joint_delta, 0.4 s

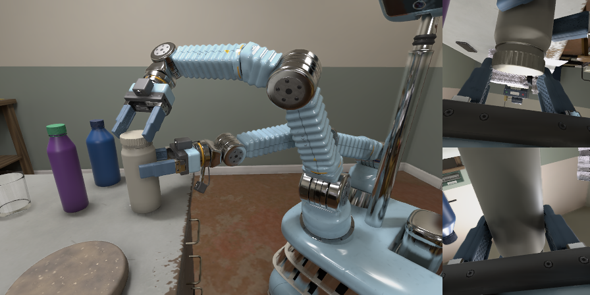R joints -75 86 2 27 -19 -4 12, 275 643 111, 21 98 0, -98 21 -1, 69. L joints 99 6 78 79 -74 99 96, 272 655 187, -44 63 -64, -82 -58 0, 63. Torso joints 209. Camera -192 785 312, 74 -58 -34, -62 -79 0

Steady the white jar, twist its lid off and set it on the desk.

R502499503505500495501492 L334577411429423631550491 T501
